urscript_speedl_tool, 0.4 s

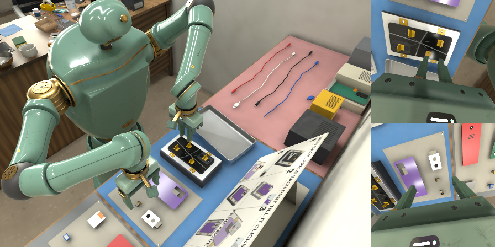R -132 679 358, 0 100 0, -67 0 -74, 90. L -8 690 583, -1 100 -1, -74 0 68, 24. Base. Camera 790, -1 73 68, 100 1 0

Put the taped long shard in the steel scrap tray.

speedl(in_tool([0.000, 0.000, 0.000, 0.00, 0.00, 0.00]), a=5) # right
rq_move(46) # right
speedl(in_tool([-0.004, -0.030, 0.045, 0.00, 0.00, -0.02]), a=5) # left
rq_move(199) # left
set_base([0.000, 0.000, 0.000])
